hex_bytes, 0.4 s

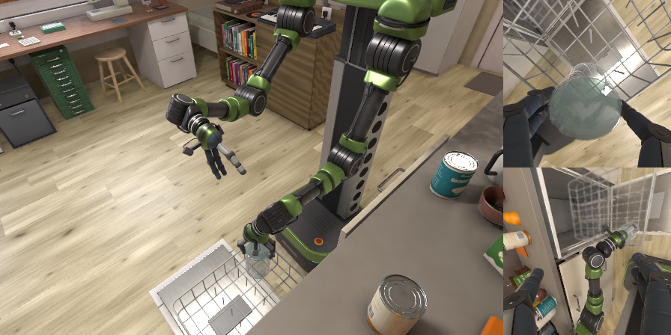R -90 590 627, 47 78 -42, -52 62 59, 126, tips 0 -73 145, 12 72 146, -12 72 147. L -26 983 602, 0 100 -1, -99 0 12, 82, tips 0 48 145, 12 -51 147, -12 -52 147. Camera 1687, -3 68 74, 100 5 0

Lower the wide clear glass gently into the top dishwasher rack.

8008008008008008000008008008008008008008008008007FB7FE8C5800800800773800800800800800800800800800
